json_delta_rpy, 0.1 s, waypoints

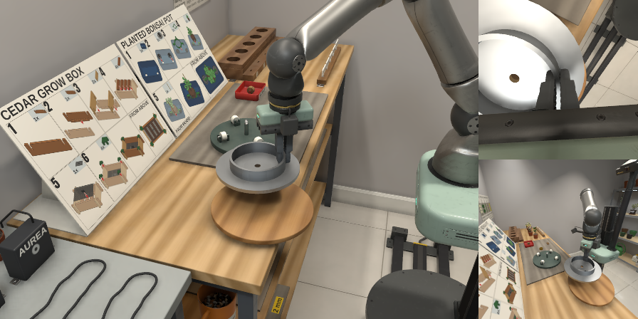R 450 308 106, -1 0 -100, -86 -50 1, 5. Base. Camera 257 1136 636, 28 -80 -53, -95 -33 -2

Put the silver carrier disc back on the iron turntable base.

{"arm": {"position": {"x": 29.8, "y": -66.2, "z": 2.3}, "rotation": {"roll": 0.1, "pitch": -0.6, "yaw": 0.1}, "grip": 0.00}, "base": {"forward": 0.0, "left": 0.7, "turn_left": 0.0}}
